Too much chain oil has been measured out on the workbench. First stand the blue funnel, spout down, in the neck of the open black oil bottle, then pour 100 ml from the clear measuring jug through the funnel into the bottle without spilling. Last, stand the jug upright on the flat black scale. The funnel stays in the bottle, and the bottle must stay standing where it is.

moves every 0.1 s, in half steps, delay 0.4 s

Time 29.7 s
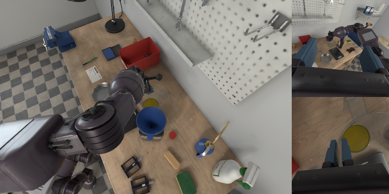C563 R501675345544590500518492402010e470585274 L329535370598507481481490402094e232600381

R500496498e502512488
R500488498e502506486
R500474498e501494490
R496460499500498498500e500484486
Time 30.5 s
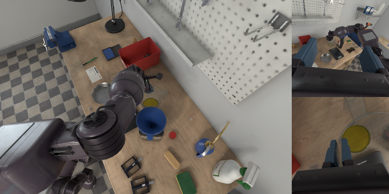C563 R501671345544590501518492402009e470587271 L329535370598507481481490402094e232600381

R474412500503476492500
R472412498505474493500
R477414495509472493500
R481418493511472491500
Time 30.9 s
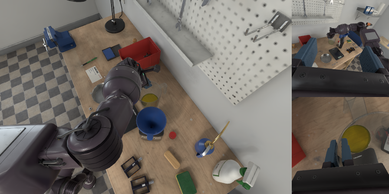C563 R498656345546589506527493404009e470580265 L329535370598507481481490402094e232600381

R484424488512470490500
R488426484516468488500
R493426479518468486500
R496430473520466487500
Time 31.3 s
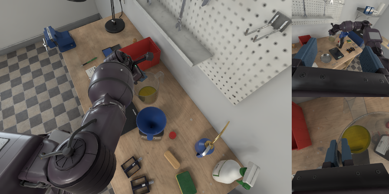C563 R492637345548585521545497411009e469572254 L329535370598507481481490402094e232600381

R498436471522466487500
R499442467524470489500
R499450464526472489500e462486424
R499458462528474490500
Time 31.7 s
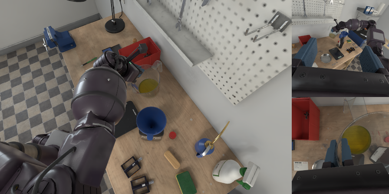C563 R490621341547577543566502425009e465566239 L329535370598507481481490402094e232600381

R500466460527478492500
R498476457527482494500
R498480459527484494500
R497484461525486493500
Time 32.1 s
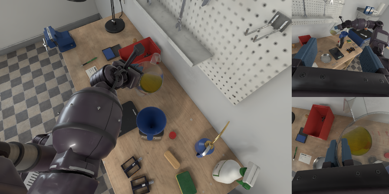C563 R490610335540565565580509441009e457561222 L329535370598507481481490402094e232600381

R499488464523488495500
R499490467523490497500
R500490472523492497500e480490483
R500490474521492497500
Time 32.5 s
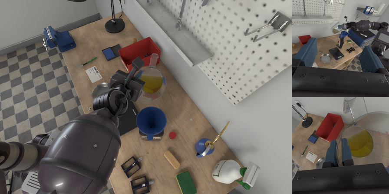C563 R489604325531544584589517458009e449559209 L329535370598507481481490402094e232600381

R501492476519494497500
R501492480521496497500
R500494484519496497500
R500496488516498498500
